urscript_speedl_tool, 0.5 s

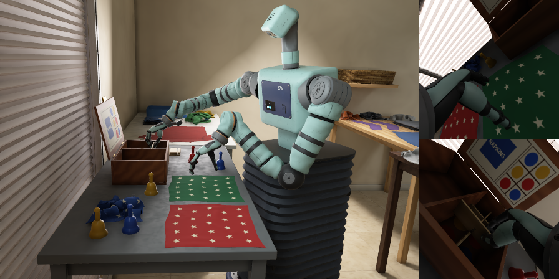R -245 396 1473, -9 99 -8, -96 -10 -25, 0, tips 14 36 103, 17 48 105, 4 46 103. L -8 397 1163, 0 100 0, 91 0 41, 81, tips 13 10 103, 18 -89 104, 3 -89 105. Base. Camera 478, 1 24 97, 100 -3 0

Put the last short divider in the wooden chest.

speedl(in_tool([-0.001, 0.000, 0.009, 0.00, 0.00, 0.00]), a=5) # right
rq_move(255) # right
set_thumb([0.000, 0.000, 0.000]) # right
set_index([0.000, 0.000, 0.000]) # right
set_middle([0.000, 0.000, 0.000]) # right
speedl(in_tool([0.000, 0.000, 0.000, 0.00, 0.00, 0.00]), a=5) # left
rq_move(0) # left
set_thumb([0.000, 0.000, 0.000]) # left
set_index([0.000, 0.000, 0.000]) # left
set_middle([0.000, 0.000, 0.000]) # left
set_base([0.000, 0.000, 0.000])
